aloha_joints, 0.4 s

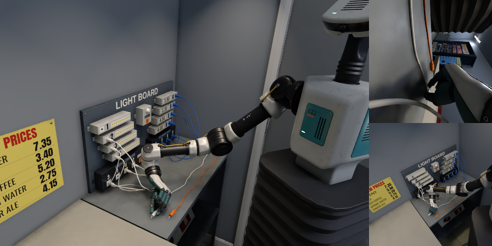R joints 27 27 55 84 -100 -162, 468 -278 13, 53 55 -64, -69 73 6, 2, tips 14 34 125, 16 58 127, 7 44 74, -10 40 66, -21 39 60. Torso joints 457. Base. Camera 702 439 701, -39 -84 -38, -92 40 6
[0.470, 0.477, 0.959, 1.467, -1.751, -2.825, 0.02, 0.014, 0.034, 0.125, 0.016, 0.058, 0.127, 0.007, 0.044, 0.074, -0.010, 0.040, 0.066, -0.021, 0.039, 0.060, 0.457, 0.000, 0.000, 0.000]

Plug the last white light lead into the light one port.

[0.435, 0.503, 1.074, 1.513, -1.757, -2.740, 0.00, 0.015, 0.048, 0.120, 0.018, 0.045, 0.121, 0.007, 0.044, 0.069, -0.010, 0.040, 0.061, -0.020, 0.040, 0.055, 0.457, 0.000, 0.000, 0.000]
